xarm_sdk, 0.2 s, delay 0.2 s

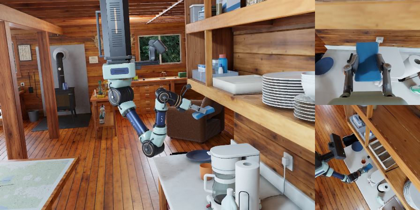R 419 -214 1396, 90 8 -42, 9 -100 0, 48. Base. Camera -36 -1784 1751, 13 97 -19, 99 -15 -5
arm.set_servo_cartesian([418.8, -213.8, 1395.5, 179.5, -65.2, 5.8])
arm.set_gripper_position(429)
base.move(0.0, 0.0, 0.0)

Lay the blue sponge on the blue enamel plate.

arm.set_servo_cartesian([441.0, -131.2, 1338.5, 180.0, -62.8, 9.4])
arm.set_gripper_position(422)
